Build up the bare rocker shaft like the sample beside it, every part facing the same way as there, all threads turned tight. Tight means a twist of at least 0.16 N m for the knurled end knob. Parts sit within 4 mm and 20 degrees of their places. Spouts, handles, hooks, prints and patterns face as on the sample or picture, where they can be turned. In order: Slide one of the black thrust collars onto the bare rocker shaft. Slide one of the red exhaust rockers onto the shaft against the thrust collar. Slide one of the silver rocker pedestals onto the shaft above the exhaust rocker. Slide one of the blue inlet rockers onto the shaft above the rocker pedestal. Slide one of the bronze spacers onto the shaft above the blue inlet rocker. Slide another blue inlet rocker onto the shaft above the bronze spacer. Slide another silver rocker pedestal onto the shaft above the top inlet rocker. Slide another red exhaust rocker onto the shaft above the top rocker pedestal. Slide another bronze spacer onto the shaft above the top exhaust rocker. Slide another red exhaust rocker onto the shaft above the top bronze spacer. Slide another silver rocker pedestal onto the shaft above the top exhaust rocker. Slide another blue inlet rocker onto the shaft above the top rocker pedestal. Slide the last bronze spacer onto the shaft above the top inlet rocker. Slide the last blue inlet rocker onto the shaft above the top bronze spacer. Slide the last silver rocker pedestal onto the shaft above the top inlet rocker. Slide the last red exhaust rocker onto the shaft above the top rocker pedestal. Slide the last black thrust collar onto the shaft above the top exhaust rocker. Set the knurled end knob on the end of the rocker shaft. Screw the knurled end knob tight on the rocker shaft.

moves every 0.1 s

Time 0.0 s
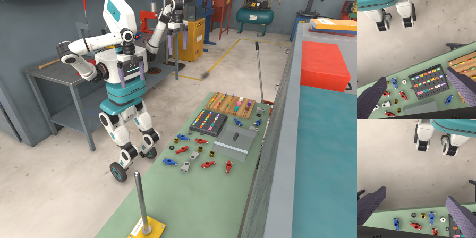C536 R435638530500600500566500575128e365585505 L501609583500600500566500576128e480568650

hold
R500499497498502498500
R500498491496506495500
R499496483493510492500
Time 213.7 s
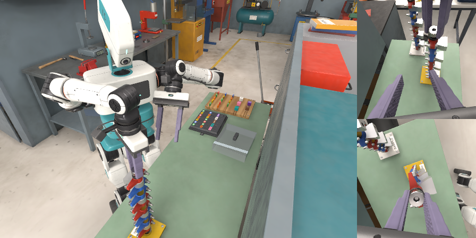C536 R465635360500600500452500588029e403580400 L488628390487576437402501520056e543611481

R500500500500554500500
R500500500500554500500
R500500500500550500518
R500500500500531500500
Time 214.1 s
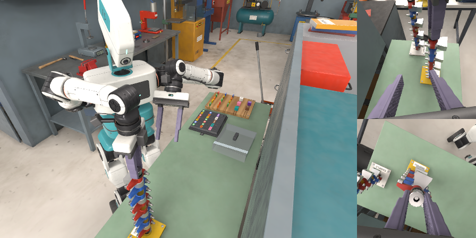C536 R465635360500600500524500597029e403579401 L488628390487576437402501520056e543611481

R500500500500511500500
hold
hold
hold
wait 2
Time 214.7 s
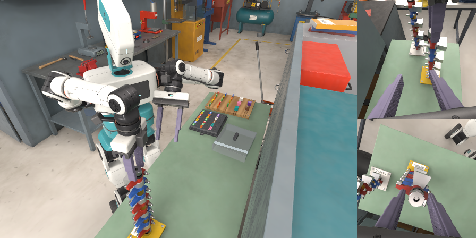C536 R465635360500600500527500596047e404579401 L488628390487576437402501520056e543611481

R500500500500478500500
R500500500500456500500
R500500499500448500500
R499500499500447500500
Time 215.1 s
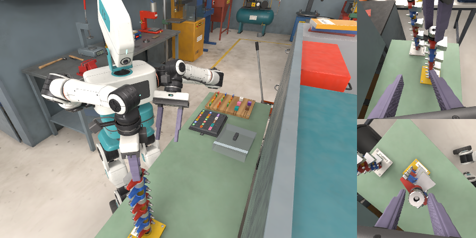C536 R465635360500600500476500597047e403581400 L488628390487576437402501520056e543611481

R499500500500447500500
R500500500500447500500
R500501500500447500500e499502498
R500501500500447500500
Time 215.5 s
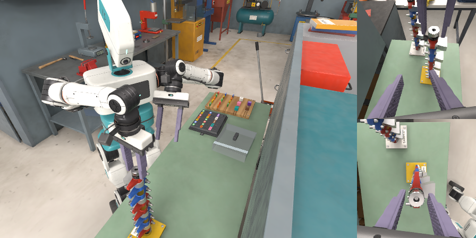C536 R465635359500600500414500551047e402583398 L488628390487576437402501520056e543610481

R500499500500446499500
R500500500500446500500
R500500500500447500500
R501500500500447500500
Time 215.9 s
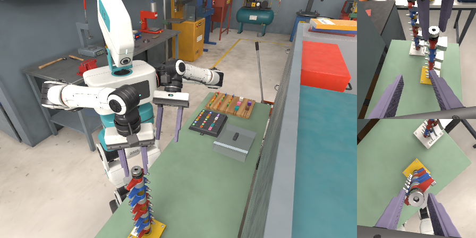C536 R465635360500600500404500473047e402585396 L488628390487576437402501520056e543611481

R500500500500447500500
R500500500500447500500
R500500500500447500500
R500500500500447500500
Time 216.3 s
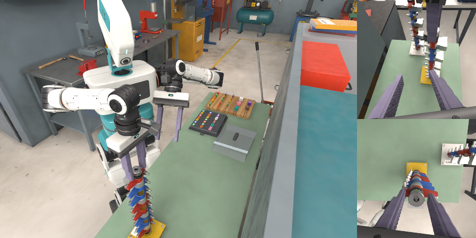C536 R465635359500600500452500412047e402587395 L488628390487576437402501520056e543611481

R500501500500447500500e499501499
R500500500500447500500
R500499500500447500500
R500500500500447500500
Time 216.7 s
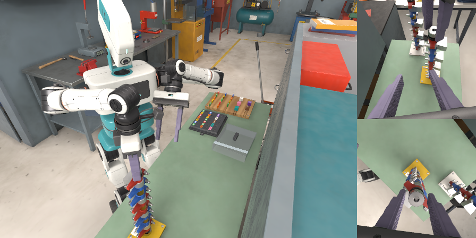C536 R465635360500600500530500405047e401588394 L488628390487576437402501520056e543610481

R500501500500447500500
R500500500501447500500
R500500500500447500500
R500500500500450500500
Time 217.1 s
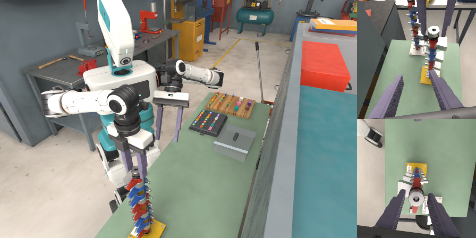C536 R465635359500600500589500455047e401590393 L488628390487576437402501520056e543610481

R499500500500469500500
R500500500500489500500
hold
R501500500500500500460
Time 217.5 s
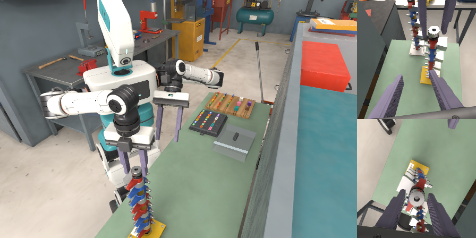C536 R465635359500600500598500481047e401591393 L488628390487576437402501520056e543610481

R500500500500500500460
R500500500500500500460
R500500500500501500463
hold
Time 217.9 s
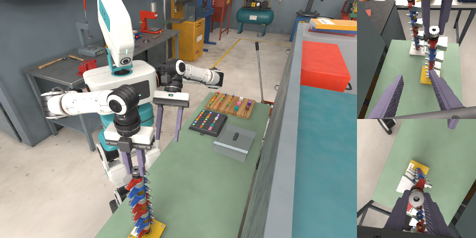C536 R465635359500600500598500481030e401591393 L488628390487576437402501520056e543610481

hold
hold
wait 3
R500500500500522500500
R500500500500544500500e500495503
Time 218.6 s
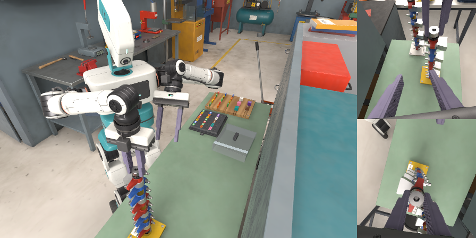C536 R465635359500600500591500459030e401591393 L488628390487576437402501520056e543610481

R500500500500552500500
R500500500500553500500
R500500500500553500500
R500500500500553500500
